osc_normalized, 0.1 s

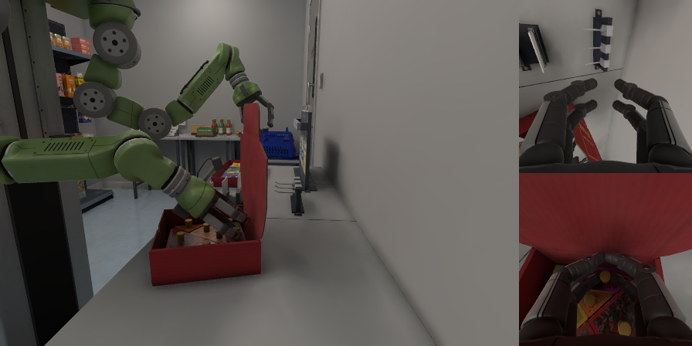R 498 -24 835, 66 39 -64, 50 -87 -1, 0, tips 18 -7 146, 18 6 145, -18 13 147, -18 -14 147. L 490 313 1028, 52 -12 -85, 85 15 50, 24, tips 18 20 147, 18 -20 147, -18 -20 147, -18 20 147. Base. Camera 654 -579 1083, -19 96 -23, 98 20 1

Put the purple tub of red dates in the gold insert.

[0.001, -0.002, -0.017, 0.000, 0.000, 0.000, 1.00, 0.000, 0.000, 0.000, 0.000, 0.000, 0.000, 0.000, 0.000, 0.000, 0.000, 0.000, 0.000, 0.000, 0.000, 0.000, 0.000, 0.000, 0.000, 0.63, 0.000, 0.000, 0.000, 0.000, 0.000, 0.000, 0.000, 0.000, 0.000, 0.000, 0.000, 0.000, 0.000, 0.000, 0.000]
